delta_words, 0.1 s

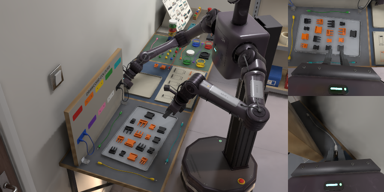R -185 1271 1614, -64 61 -46, -58 0 81, 10. L 110 1119 1255, -45 87 21, 42 0 91, 24. Base. Camera 1276, 0 63 78, 100 0 0

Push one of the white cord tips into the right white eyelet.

R right 5 up 19 away 3 tipaway 0 close 10 L right 0 tipaway 0
